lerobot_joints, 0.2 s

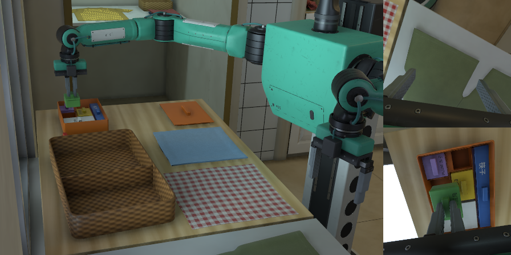R joints 93 68 -94 65 -89 88 102, 614 -652 880, 0 -1 -100, -97 25 -1, 11. L joints 125 78 -112 118 102 -98 39, 456 424 988, 0 0 -100, 0 100 0, 110. Torso joints 531. Base. Camera 1223 975 1490, -53 -75 -40, -82 56 4
{"right_j1.pos": 92.6, "right_j2.pos": 67.6, "right_j3.pos": -94.1, "right_j4.pos": 64.9, "right_j5.pos": -88.7, "right_j6.pos": 88.4, "right_j7.pos": 102.0, "right_grip.pos": 10, "left_j1.pos": 125.4, "left_j2.pos": 78.3, "left_j3.pos": -112.2, "left_j4.pos": 117.5, "left_j5.pos": 101.9, "left_j6.pos": -97.9, "left_j7.pos": 38.7, "left_grip.pos": 100, "t1.pos": 531.3, "forward.pos": 0.0, "left.pos": 0.0, "turn_left.pos": 0.0}

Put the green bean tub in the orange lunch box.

{"right_j1.pos": 91.8, "right_j2.pos": 65.9, "right_j3.pos": -94.1, "right_j4.pos": 61.9, "right_j5.pos": -88.5, "right_j6.pos": 87.8, "right_j7.pos": 100.3, "right_grip.pos": 0, "left_j1.pos": 125.4, "left_j2.pos": 78.3, "left_j3.pos": -112.2, "left_j4.pos": 117.4, "left_j5.pos": 101.9, "left_j6.pos": -97.9, "left_j7.pos": 38.7, "left_grip.pos": 100, "t1.pos": 531.3, "forward.pos": 0.0, "left.pos": 0.0, "turn_left.pos": 0.0}
